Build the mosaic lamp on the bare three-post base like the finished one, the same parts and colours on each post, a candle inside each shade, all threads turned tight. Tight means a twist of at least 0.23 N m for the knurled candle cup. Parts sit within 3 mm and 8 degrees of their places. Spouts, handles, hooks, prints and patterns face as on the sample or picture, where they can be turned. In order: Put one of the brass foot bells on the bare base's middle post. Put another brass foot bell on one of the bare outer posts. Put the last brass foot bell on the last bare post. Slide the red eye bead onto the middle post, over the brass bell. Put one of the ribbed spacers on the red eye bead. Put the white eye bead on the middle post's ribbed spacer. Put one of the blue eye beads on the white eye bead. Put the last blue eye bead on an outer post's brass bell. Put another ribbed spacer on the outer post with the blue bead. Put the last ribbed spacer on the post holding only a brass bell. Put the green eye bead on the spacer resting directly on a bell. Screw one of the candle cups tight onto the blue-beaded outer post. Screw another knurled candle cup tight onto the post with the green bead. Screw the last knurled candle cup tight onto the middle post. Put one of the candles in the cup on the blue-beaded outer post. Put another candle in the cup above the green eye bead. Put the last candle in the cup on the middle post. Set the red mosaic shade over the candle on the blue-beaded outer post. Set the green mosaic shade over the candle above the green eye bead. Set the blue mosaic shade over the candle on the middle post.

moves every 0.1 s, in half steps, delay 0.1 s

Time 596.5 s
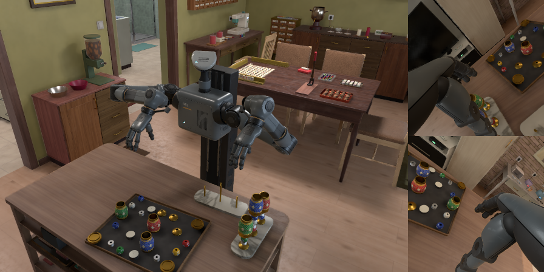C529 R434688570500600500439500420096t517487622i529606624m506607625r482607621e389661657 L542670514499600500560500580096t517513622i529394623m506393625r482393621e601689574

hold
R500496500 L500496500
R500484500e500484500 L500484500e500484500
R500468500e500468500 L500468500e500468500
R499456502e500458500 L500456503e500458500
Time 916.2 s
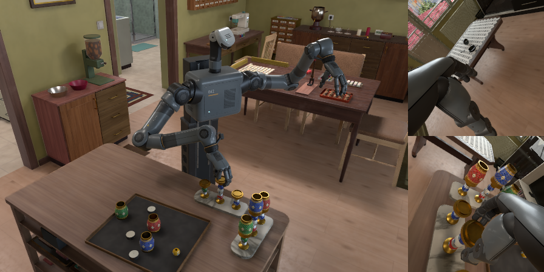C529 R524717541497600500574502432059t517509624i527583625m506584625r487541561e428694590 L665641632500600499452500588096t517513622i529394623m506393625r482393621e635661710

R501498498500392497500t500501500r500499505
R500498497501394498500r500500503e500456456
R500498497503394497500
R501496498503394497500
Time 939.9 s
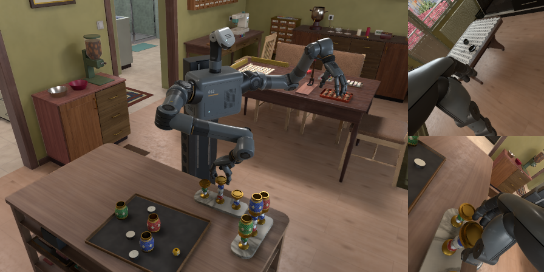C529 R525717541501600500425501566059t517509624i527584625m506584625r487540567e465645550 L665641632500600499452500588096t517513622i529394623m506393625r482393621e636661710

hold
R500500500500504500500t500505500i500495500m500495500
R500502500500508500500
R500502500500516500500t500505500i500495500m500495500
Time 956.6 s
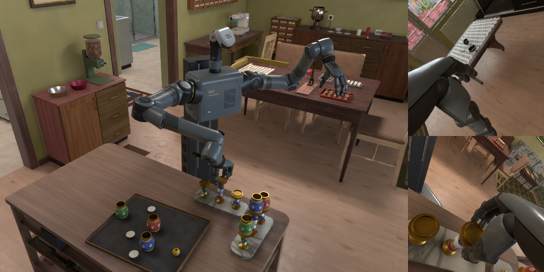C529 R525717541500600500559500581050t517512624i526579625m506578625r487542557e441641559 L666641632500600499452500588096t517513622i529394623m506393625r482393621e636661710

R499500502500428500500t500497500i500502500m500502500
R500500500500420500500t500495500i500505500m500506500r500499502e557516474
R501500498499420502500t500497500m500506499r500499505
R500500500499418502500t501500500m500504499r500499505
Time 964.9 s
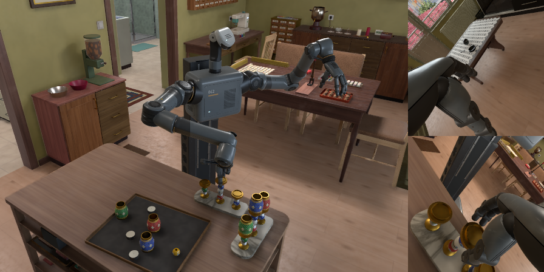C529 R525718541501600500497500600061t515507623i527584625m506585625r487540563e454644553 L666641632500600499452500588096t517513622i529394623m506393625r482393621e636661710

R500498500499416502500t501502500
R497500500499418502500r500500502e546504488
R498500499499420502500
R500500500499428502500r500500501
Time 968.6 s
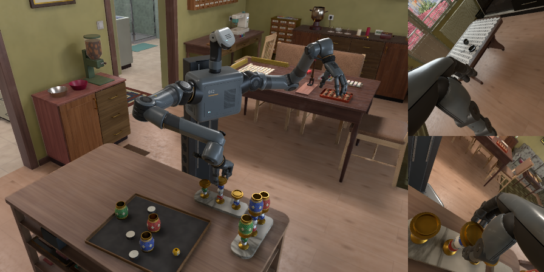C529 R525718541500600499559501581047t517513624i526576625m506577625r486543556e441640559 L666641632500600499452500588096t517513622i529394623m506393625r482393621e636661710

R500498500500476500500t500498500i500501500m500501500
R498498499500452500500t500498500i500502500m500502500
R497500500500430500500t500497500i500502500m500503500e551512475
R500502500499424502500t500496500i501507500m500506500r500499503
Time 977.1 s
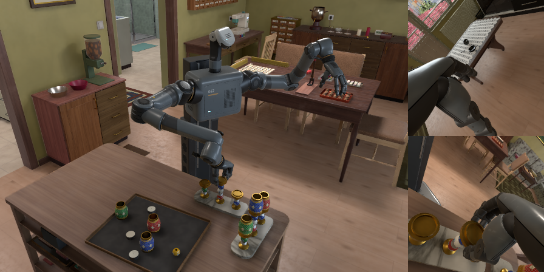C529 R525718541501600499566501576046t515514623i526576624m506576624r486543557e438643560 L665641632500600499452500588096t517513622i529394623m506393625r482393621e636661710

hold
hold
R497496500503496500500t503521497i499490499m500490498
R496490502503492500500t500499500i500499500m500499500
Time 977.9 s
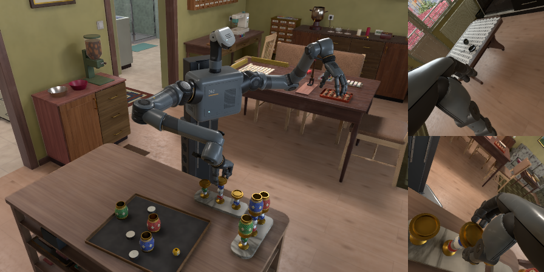C529 R525717541500600500556499583051t515511624i526579625m506579624r486543557e440644559 L665641632500600499452500588096t517513622i529394623m506393625r482393621e636661710

R501502498500438500500t501494500i501506500m500507500r500499504
R501502498500412500500t501496500i500504500m500506500r500498506e566516469
R501500498500402500500t501499500i500503500m500503500r500498507
R502500501500400500500t501502500r500499505
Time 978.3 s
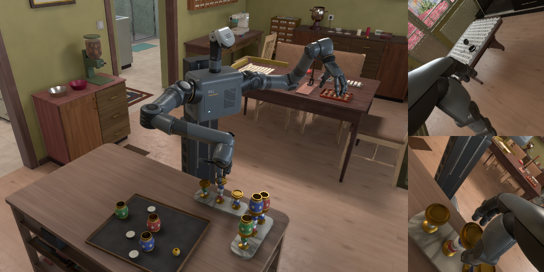C529 R524717541501600501511499599061t516507624i527583625m506584624r487541561e449647555 L665641632500600499452500588096t517513622i529394623m506393625r482393621e636661710

R499500502498400499500r500500504
R499500502497404500500e551502488
R500500500499420502500t500501500e542480490
R501500498499440502500r500500501e533468491
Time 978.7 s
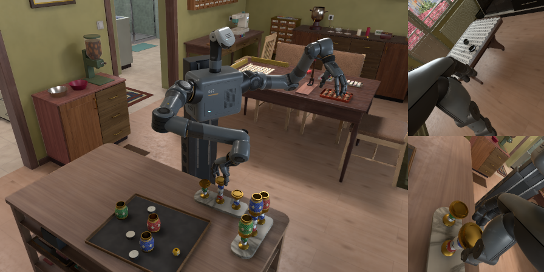C529 R525717541501600501442500581059t517509624i527584625m506584624r487541566e461649551 L665641632500600499452500588096t517513622i529394623m506393625r482393621e636661710

R500500500500466500500
R499500502500488500500
hold
hold
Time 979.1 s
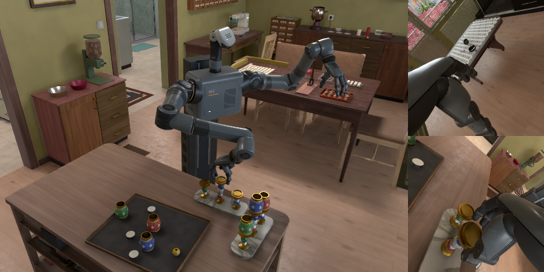C529 R525717541500600501426500567059t517509624i527584625m506584624r487540567e465645550 L666641632500600499452500588096t517513622i529394623m506393625r482393621e636661710

R500500500
hold
R503500500500502500500t500505500i500495500m500495500
R501504498497504500500
R501504498497504500500t500505500i500495500m500495500
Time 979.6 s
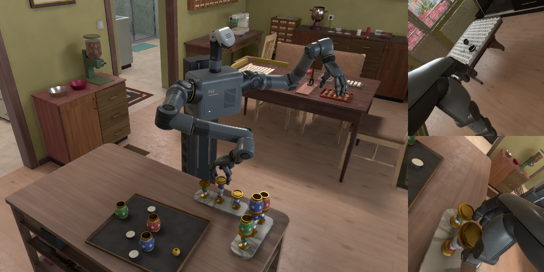C529 R525717541500600501426500567057t517510624i527583625m506583624r487540567e465645550 L666641632500600499452500588096t517513622i529394623m506393625r482393621e636661710

R500502500t500499500i500495500m500495500
R500502500i500499500m500495500
R500506500t501506500i500497500m500498500
R500510500t502523497i499491499m500492498r500500498
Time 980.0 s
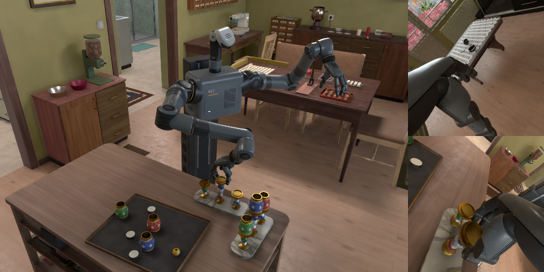C529 R525717541500600500427500569050t516511624i526578625m506578625r487540567e466646550 L665641632500600499452500588096t517513622i529394623m506393625r482393621e636661710

R500510500t503536492i499483497m500485495r500500497
R500510500500502500500t503539489i498481496m500482494
R500510500t504540488i498478495m500480494r500500497
R500510500500508500500r500500497
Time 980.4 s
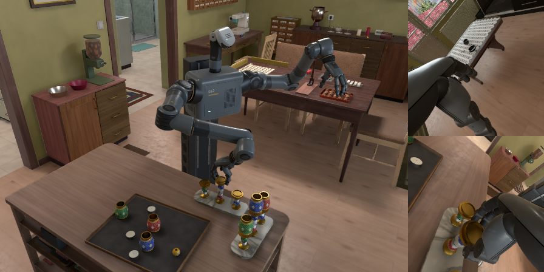C529 R525718541500600499428501569046t516515623i526578625m506577624r487540564e466646550 L666641632500600499452500588096t517513622i529394623m506393625r482393621e636661710

R500512500502516501500
R500512500502526501500r500500497
R499512502500538500500
R499512502501548498500
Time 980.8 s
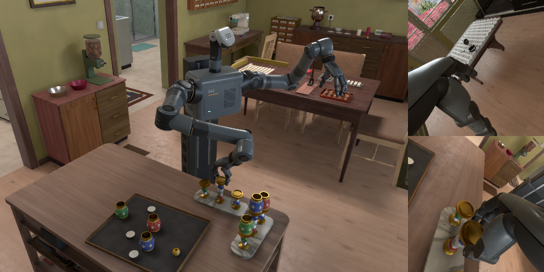C529 R525718541500600499436500577046t516515623i526577625m506577624r487541561e465646550 L666641632500600499452500588096t517513622i529394623m506393625r482393621e636661710

R499512502501554498500r500501497
R500512500503558500500
R500512500502562501500
R499512502500562500500
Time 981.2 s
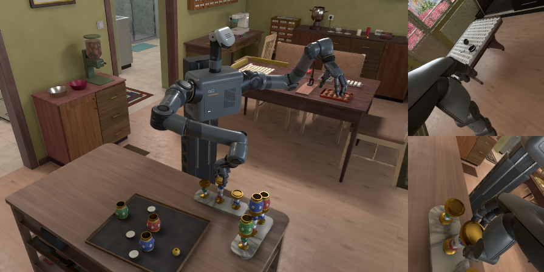C529 R525718541500600500476501597046t516515623i526577624m506576624r487541557e458647552 L665641632500600499452500588096t517513622i529394623m506393625r482393621e636661710

R499512502501560498500r500501499
R500512500503562500500
R500510500503562500500
R499512502500560500500
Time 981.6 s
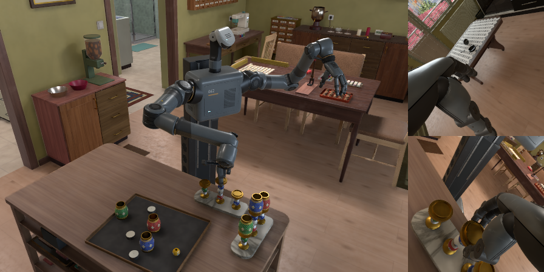C529 R525718541500600499515501599046t516514623i526577624m506576624r486542556e451646554 L665641632500600499452500588096t517513622i529394623m506393625r482393621e636661710

R499512502500560500500
R500512500503556500500
R500512500503548500500
R500512500501532498500
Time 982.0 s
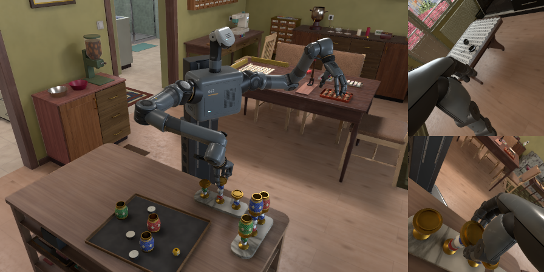C529 R525718541500600499556501583046t515514623i526577624m506576624r486542556e441644558 L665641632500600499452500588096t517513622i529394623m506393625r482393621e636661710

R500512500500514500500
R500512500502504501500
Rt508540488
hold
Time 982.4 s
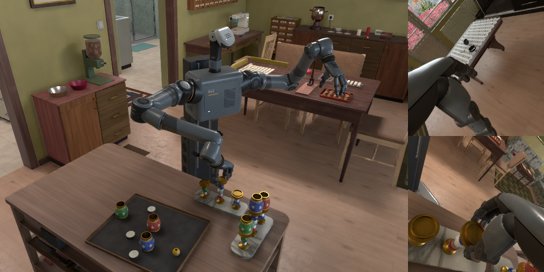C529 R525718541500600499567501574046t514514623i526576624m506576624r486542556e438643560 L665641632500600499452500588096t517513622i529394623m506393625r482393621e636661710

R501498498500498500500t504521497i499490499m500490498
R500490500503496500500t499500500i500499500m500499500
R500488500503492500500t499499500i500501500m500501500
R500490500501488498500t499499500i500501500m500501500
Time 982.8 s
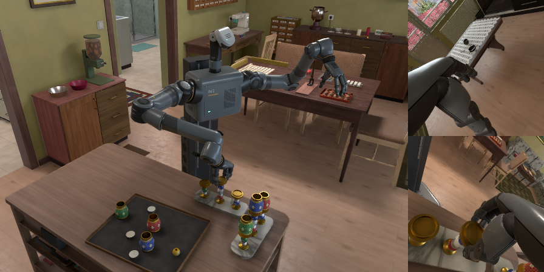C529 R525718541500600500565500576049t515512624i526578625m506577625r486542556e439643560 L666641632500600499452500588096t517513622i529394623m506393625r482393621e636661710

R499492502500482500500t499499500i500501500m500502500
R499498502500472500500t499498500i500502500m500502500
R500500500500454500500t501494500i501506500m500507500r500499504
R501502498500428500500t502496500i500505500m500505500r500498506
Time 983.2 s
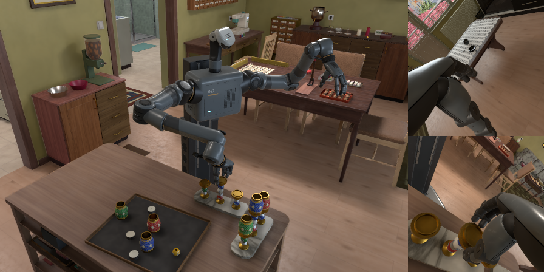C529 R525716541500600500550499587053t514510624i527580625m506580625r486542556e443645557 L665641632500600499452500588096t517513622i529394623m506393625r482393621e636661710

R501502498500414500500t502499500r500498508e564518472
R502500501500410500500
R502498501500416500500r500500504
R499500502500430500500e547502487
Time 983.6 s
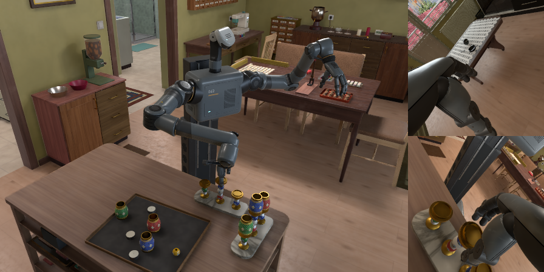C529 R525716540501600501497499600060t516508624i527584625m506584625r487540564e454648553 L666641632500600499452500588096t517513622i529394623m506393625r482393621e636661710

R497500500499454502500t501501500r500500502
R500500500499480502500
hold
hold
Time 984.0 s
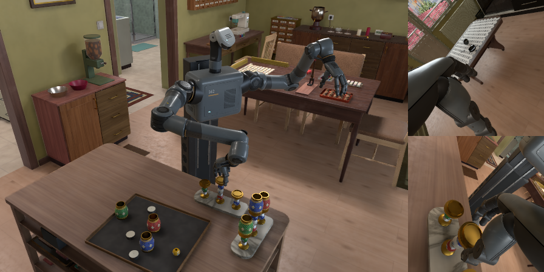C529 R525716541500600501461499592059t517509624i527584625m506584625r487540567e460648551 L666641632500600499452500588096t517513622i529394623m506393625r482393621e636661710

R497502500t500503500i500497500m500497500
R499506502498502499500t500505500i500495500m500495500
R499508502498504499500m500495500
Rt500505500i500495500m500495500
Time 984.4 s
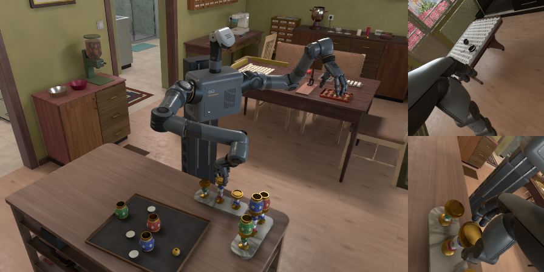C529 R525717541501600500462500593053t517511624i527581625m506581625r487540567e460649551 L666641632500600499452500588096t517513622i529394623m506393625r482393621e636661710

Rt500499500i500495500m500495500
Ri500495500m500495500
R499506502t500508499i500497499m500497499
R498510499t501524496i499491498m500492497r500500497
R500512497t503538491i499485497m500486495
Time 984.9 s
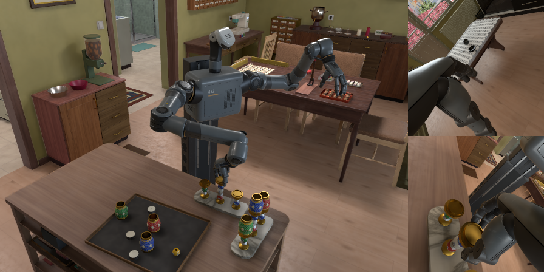C529 R525718541501600500463500593049t517511624i526577625m506576625r487540567e459649551 L665641632500600499452500588096t517513622i529394623m506393625r482393621e636661710

R500512500500502500500t504540489i499482497m500483495r500500497
R499512502500504500500t504540489i498480496m500481495r500500497
R499512502500510500500r500500497
R500514500500516500500r500500497
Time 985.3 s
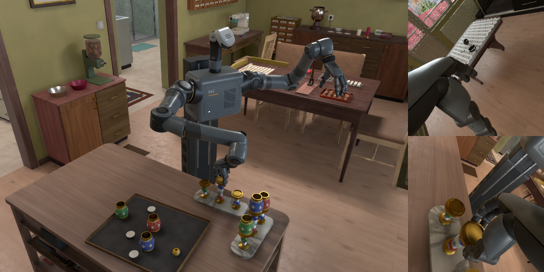C529 R525718541501600500465501594046t516514623i526577624m506576624r487540563e459649551 L665641632500600499452500588096t517513622i529394623m506393625r482393621e636661710

R500514500500520500500r500500497
R500514500502522501500
R500516500502522501500t507540488r500501497
R500516500500522500500
